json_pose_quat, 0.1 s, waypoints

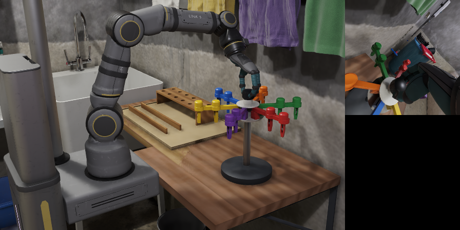R 456 -153 269, 0 1 -100, 0 -100 -1, 26, tips 11 19 104, 18 59 105, 3 58 105. Base. Camera -318 -1054 632, 46 82 -34, 86 -50 -3
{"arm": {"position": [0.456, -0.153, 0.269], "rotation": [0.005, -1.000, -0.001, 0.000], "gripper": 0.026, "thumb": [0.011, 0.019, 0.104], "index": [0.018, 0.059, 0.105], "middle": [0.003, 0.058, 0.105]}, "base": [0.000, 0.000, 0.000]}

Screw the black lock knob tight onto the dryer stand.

{"arm": {"position": [0.457, -0.153, 0.270], "rotation": [-0.001, -0.985, 0.175, 0.001], "gripper": 0.012, "thumb": [0.015, 0.047, 0.094], "index": [0.017, 0.037, 0.098], "middle": [0.004, 0.048, 0.102]}}
